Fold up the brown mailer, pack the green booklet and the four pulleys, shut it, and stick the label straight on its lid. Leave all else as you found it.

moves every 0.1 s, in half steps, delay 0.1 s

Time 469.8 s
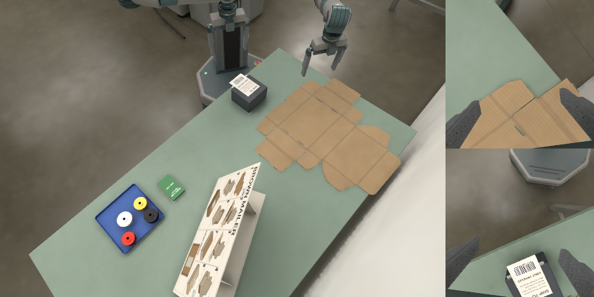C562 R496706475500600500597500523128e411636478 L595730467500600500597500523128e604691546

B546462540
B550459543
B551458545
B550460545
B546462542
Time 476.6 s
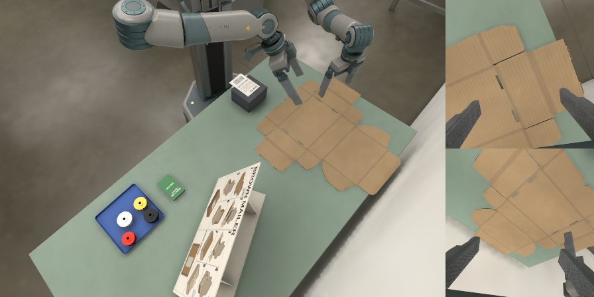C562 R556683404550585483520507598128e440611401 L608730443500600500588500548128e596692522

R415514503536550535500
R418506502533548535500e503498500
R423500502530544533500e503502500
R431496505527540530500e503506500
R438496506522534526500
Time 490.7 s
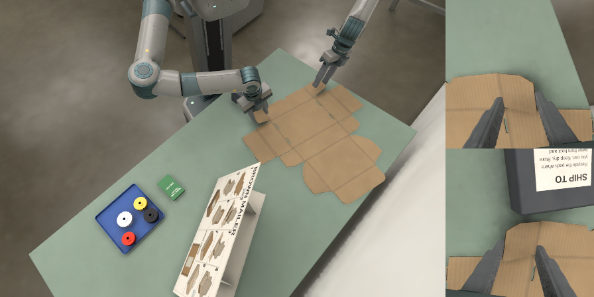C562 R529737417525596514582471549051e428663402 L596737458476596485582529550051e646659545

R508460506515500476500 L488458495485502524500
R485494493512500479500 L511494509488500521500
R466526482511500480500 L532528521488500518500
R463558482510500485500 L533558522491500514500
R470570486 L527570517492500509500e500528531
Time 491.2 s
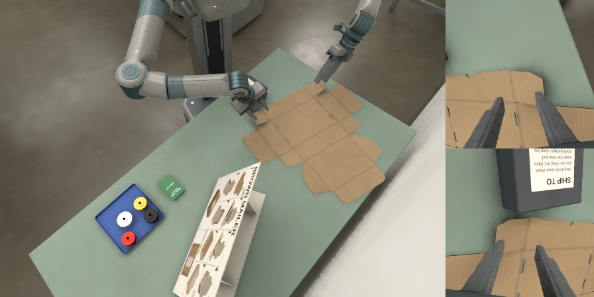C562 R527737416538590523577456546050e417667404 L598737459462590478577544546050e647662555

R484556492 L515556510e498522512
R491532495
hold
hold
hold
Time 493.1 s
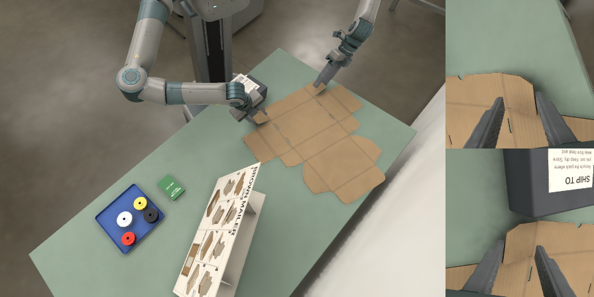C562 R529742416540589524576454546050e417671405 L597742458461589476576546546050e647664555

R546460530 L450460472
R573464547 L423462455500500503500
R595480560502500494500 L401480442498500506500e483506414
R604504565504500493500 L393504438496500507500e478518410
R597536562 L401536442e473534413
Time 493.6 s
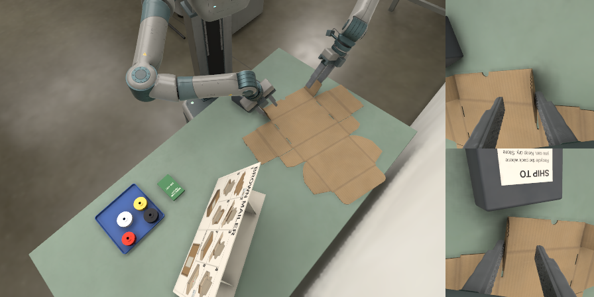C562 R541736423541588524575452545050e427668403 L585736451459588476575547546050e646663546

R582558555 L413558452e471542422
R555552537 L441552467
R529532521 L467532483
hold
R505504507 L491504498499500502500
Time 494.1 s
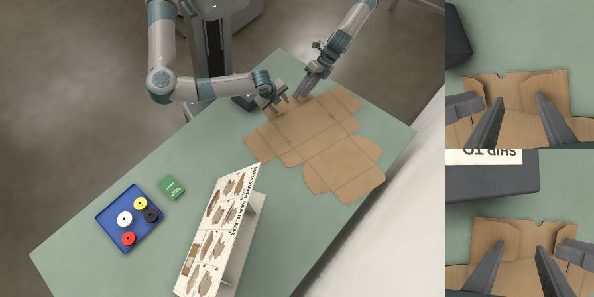C562 R553743431542588524575452545051e441674404 L573743443459588475575548546051e642668533

R490478497499498504500 L506478508503500497500
R470452486493498512500 L526452519507500488500
R449442474487500523500 L547442531513500477500
R433450465480500530500 L561450542518500468500
R430476463477500538500 L563474544523500462500
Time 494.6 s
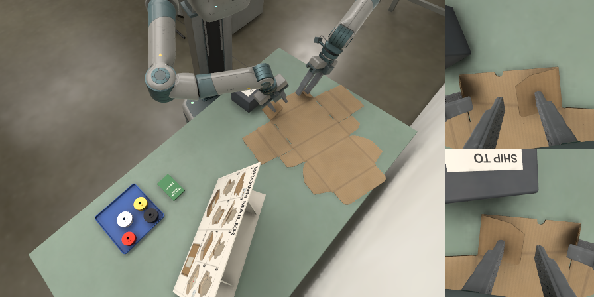C562 R547736428533593519579462548050e442666402 L578736447468593480579538548050e643661532

R439496458477500541500e538442495 L564496532525500461500e491454461
R477508434481500533500e557458500 L569506489519500467500
R515510406487500523500 L576510446515500476500
R536512384490500515500 L587512413510500485500
R537516370494500511500 L596518405506500489500
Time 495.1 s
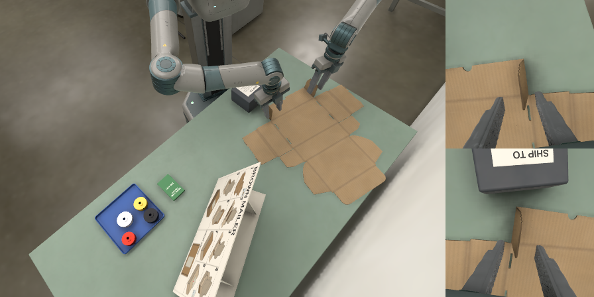C562 R543737416514599508584484551050e448658402 L591737445487599492584516551050e641655526

R531520365494500508500 L602520408505500491500
R528522362495500506500e564510514 L606522411502500491500e465512435
R526524364493500505500 L608522413502500491500e461514431
R525524363493500505500 L610524414502500491500e454514426
R524524367493500505500 L606524419
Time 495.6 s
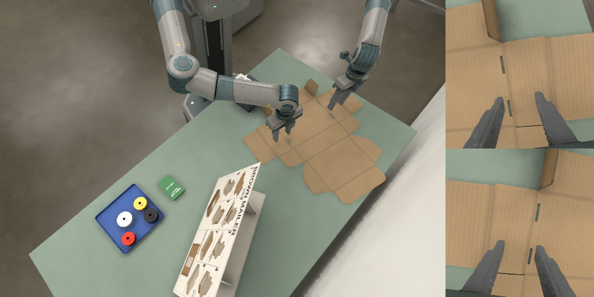C562 R550742386507600506585491552050e464660405 L614742425492600496585509552050e633657510

R523522374493500505500 L600522422501500493500
R518516403 L578516440501500493500
R509508442 L548508464
hold
hold
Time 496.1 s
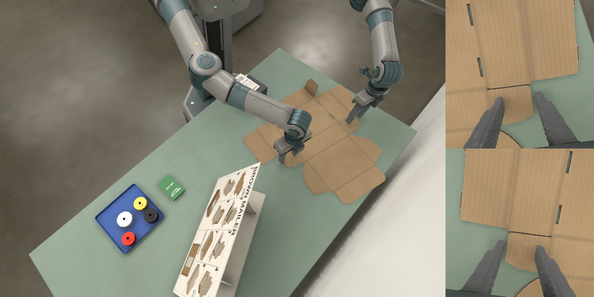C562 R554745368505600504585494552050e478663410 L628745414495600498585506552050e625660500

hold
hold
R500510500 L497510497
R501520498 L497520495
R501524498 L495526496
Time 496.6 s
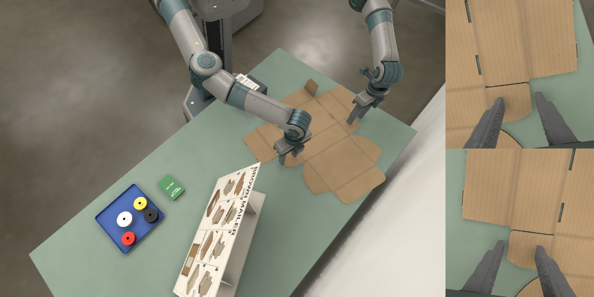C562 R554746368505600503585494552050e478664410 L628746413495600497585505552050e625661499

R500522500 L497522497
R500514503 L497514500
R501506506 L496506499
R506506508 L490504497
R511506512 L487504494
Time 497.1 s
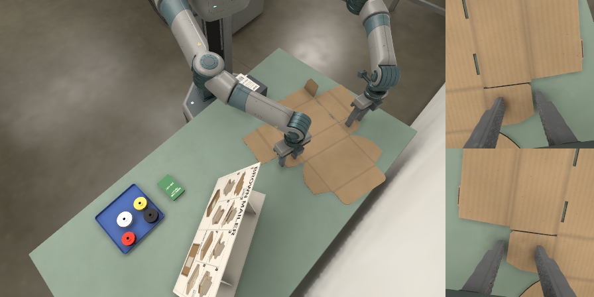C562 R554749368505600502585495552050e480665411 L628749413496600497585505552050e623663498

L485504493
R511502512503500497500 L488502495499500504500
R508488509507500488500 L490486497494500511500
R508468509512500479500 L490468497488500521500
R510448510518500468500 L485448496481500529500e527494533
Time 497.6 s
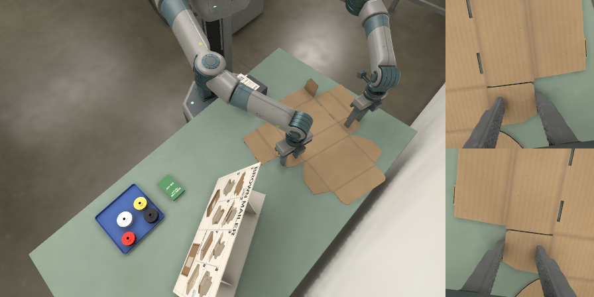C562 R555748368508600505585491552051e479665411 L627748412492600496585509552051e624663499

R514432514522500464500 L479432493478500533500e529494534
R520428519522500464500 L472426487476500535500e523494529
R526432522520500467500 L467430483479500532500
R519444518517500473500 L475442487481500529500
R503460505513500477500 L494458498487500523500
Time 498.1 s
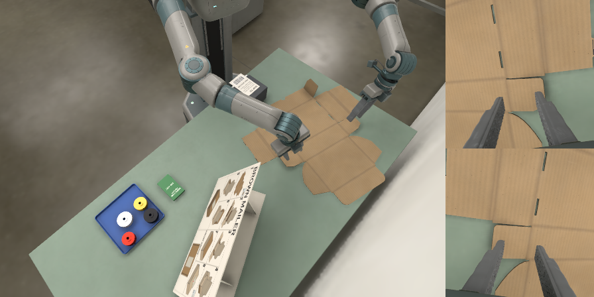C562 R559735371529594517581467549050e469664407 L623735410472594483580533549050e630661506

R479492491512500479500e468516492 L517490514489500520500
R463526482510500482500 L532526524490500518500
R461558481509500486500 L534560525491500514500
R470570486506500489500 L524572518494500511500
R482556493 L514556511
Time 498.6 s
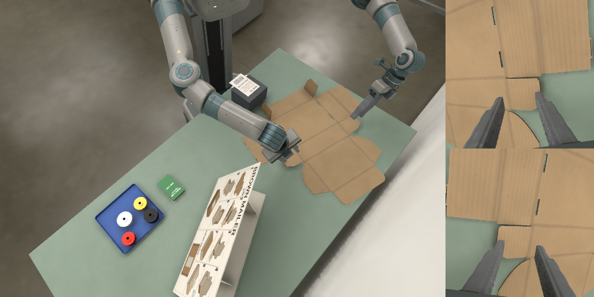C562 R554740368539589524576454546050e462670406 L628740413461589477576545546050e631668511

R490532497 L505532507
hold
hold
hold
hold
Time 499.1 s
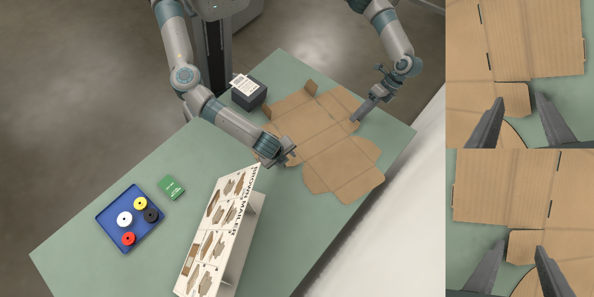C562 R553744367540588524575453546050e462673406 L629745413460588476575547546050e631671511

hold
hold
R497494503
hold
hold
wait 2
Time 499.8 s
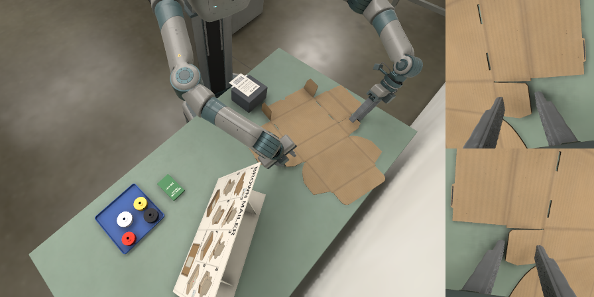C562 R553744367540588524576453546050e462672406 L629745413460589476575547546050e631671511

R497502503491500514500 L497502500507500485500
R497508503483500527500 L494506501516500471500
R499510504477500538500 L491508498522502461500e475464451
R497510503474500544500 L493510499526500456500e467462439
R497510503473500545500 L494510498527500455500e458466432
R499508502473500542500 L494508498526500456500e453472431
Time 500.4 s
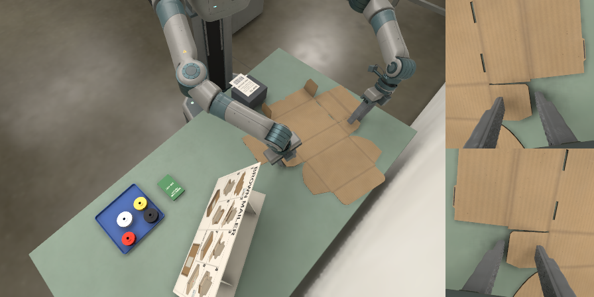C562 R553746367525596515582471550050e468668407 L628746413476596485582528550050e629666506

R497512503480500530500 L496510499518500468500e460486444
R499512502 L496512502
R497512503 L496510502
R501506506 L494506501
R505504507499500502500 L490506497
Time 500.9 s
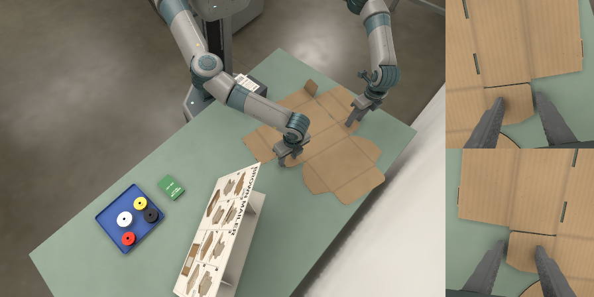C562 R553748367506600503585494552050e479665411 L628749412496600497585505552050e623662498

R510504510 L485504496
R511504512 L484504494
R510500510503500497500 L487502494
R508486509507500488500 L488486495494500511500
R508466509512500479500 L488468495488500521500
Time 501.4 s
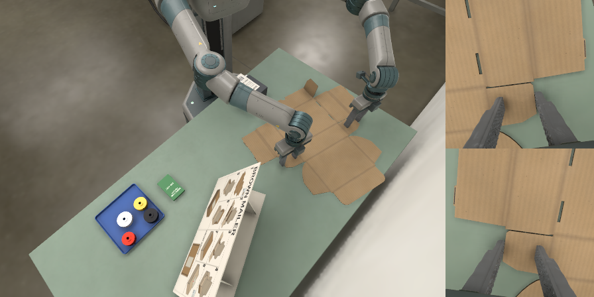C562 R555749368504600502585495552051e480665411 L626749412496600497585505552050e623662497

R511448512518500468500 L482450493482500532500
R517434517522500464500 L475436490478500536500
R526432522522500464500e463494485 L466432485476500535500
R529436524521500465500 L464436481478502533500
R522444518517500470500 L472444487481502529500
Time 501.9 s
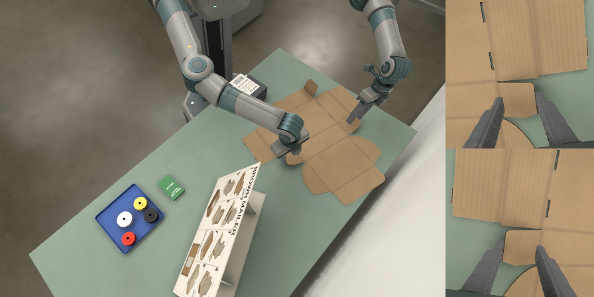C562 R556740369521597512583476550051e471664408 L625740411480597488583523551051e628662503

R508458509516498474500 L488458495484502526500
R484492494513500477500 L512492510487500523500
R466526482512500482500 L532526521489500520500e507532524
R460556480509500486500 L535556526490500515500
R470570486506500489500 L525568520494500511500
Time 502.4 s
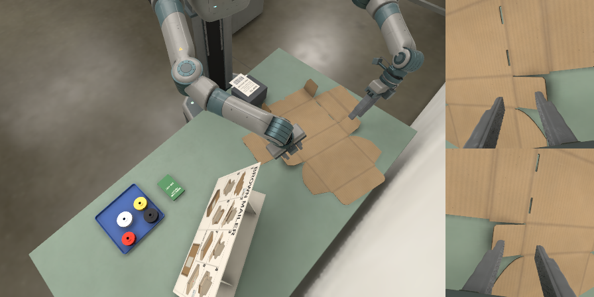C562 R556736369537590522577457546050e462668406 L625736411463590478577543547050e631666510

R481556492 L513556513
hold
hold
R495500503
hold
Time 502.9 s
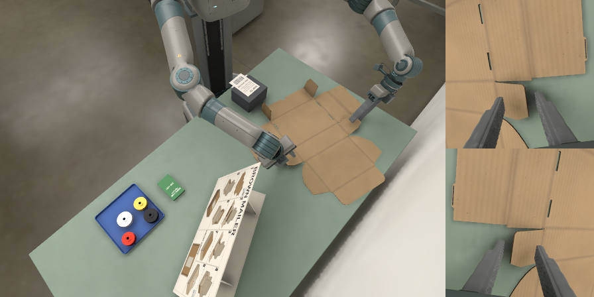C562 R553744367540588524576453545050e461672406 L628744413460588476576547546050e631670510

L499498502
hold
L499498502
R503498505 L493498499
R511498512 L482498493
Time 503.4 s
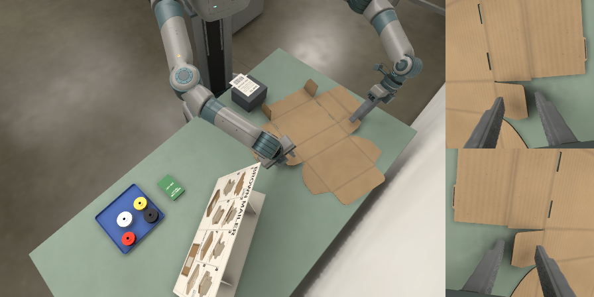C562 R553744367540588524576453545050e461672406 L628745413460588476576547546050e631670510

R515496513 L478498489
R511494512 L481494492
R508486509 L484486494
R508476509 L485476496
R512466510 L484466494
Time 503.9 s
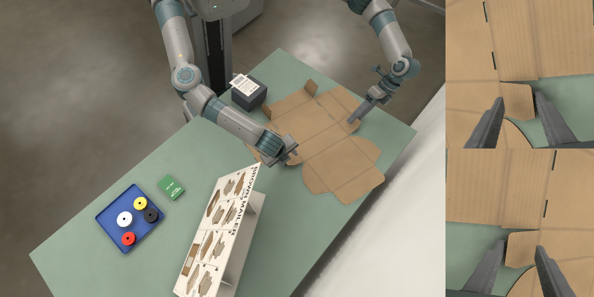C562 R555744369540588524576453545050e462672407 L625744411460589476576547546050e630670509

R515460513 L481460492
R532458524 L462458480
R559458541501500498500e546478510 L437458464e481480466
R586470556503500497500e566486518 L410470449497500503500e470486455
R602490565502500494500e581500525 L395490439496500505500
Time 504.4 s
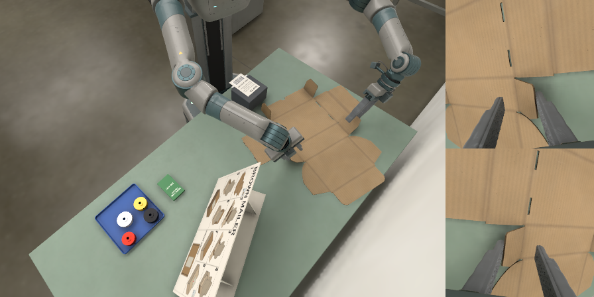C562 R562736373540588524576453545050e467668407 L619737407460588476576547546050e629666506

R601520563504500493500e587518536 L395520439495500506500
R592550558 L404552444
R568558546 L425560459
R541542529 L455542476
hold
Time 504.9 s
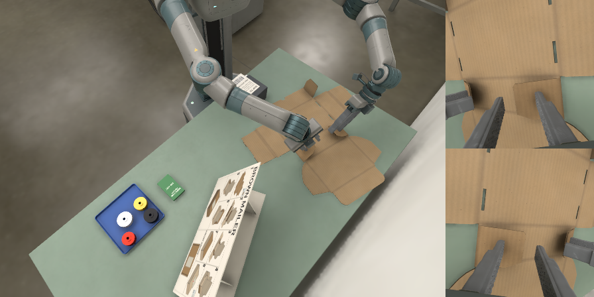C562 R580742383543587526574450545050e481672413 L601743396458587475574549545050e621670498

hold
R497492503499500502500 L496494505503500500500
R479462493495500509500 L514464514506500492500
R458444481489500520500 L534446528512500482500
R436442468481500529500 L556442539517500470500
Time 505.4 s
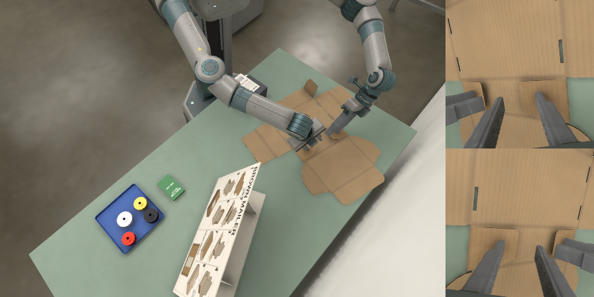C562 R580742384541588524576453545050e481671413 L601742396460588476575547546050e621669497

R428460464479500535500 L564458545522500464500
R430486466475500539500 L563484544525500461500
R432502483478500536500 L546502551522500467500
R431508518484500529500e471474484 L513508570516500474500e516474518
R421508552490500518500 L489508592510500482500e542478547
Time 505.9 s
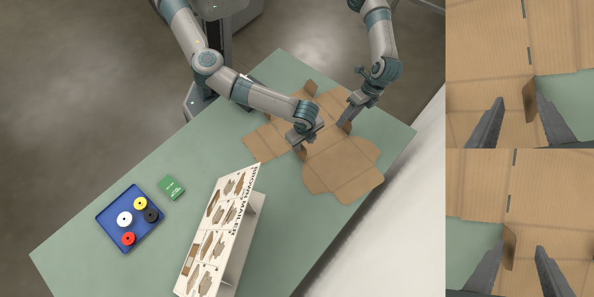C562 R567736377518598510584480550050e478660410 L612736405482598490584520551050e624658498

R401510551493500512500 L498510610509500486500
R377516533494500511500 L525514621506500489500
R360522509495500512500 L553520624508500491500
R353524496497500510500 L570524625508500491500
R353524490497500510500e386500481 L578524626508500491500e549500595
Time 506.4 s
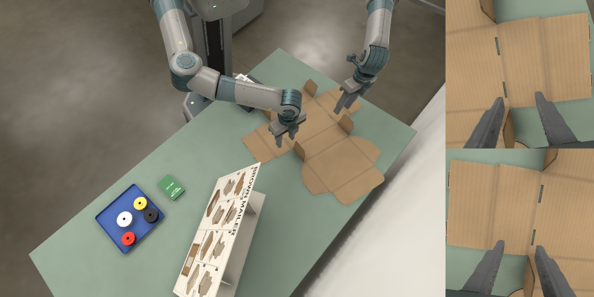C562 R548738384510599504585490551050e461658404 L615738424491599494585510552050e634655511

R358524490497500510500e392498486 L573520619506500492500e542496591
R397516493 L553512587505500494500
R440508497 L529508550
L510502519
hold
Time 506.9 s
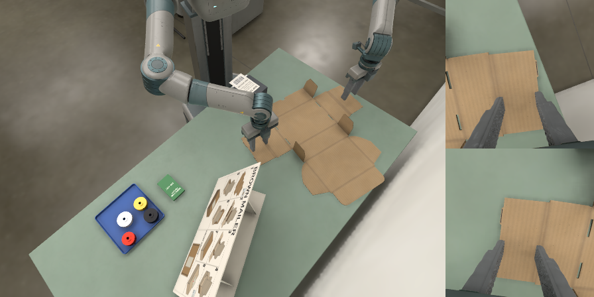C562 R525742382504600502586495551050e441658401 L628742444497600497585504552050e642655528

hold
hold
R497514503500500500520 L494516501500500500520
R497532503 L493532499
R499540504 L493540499
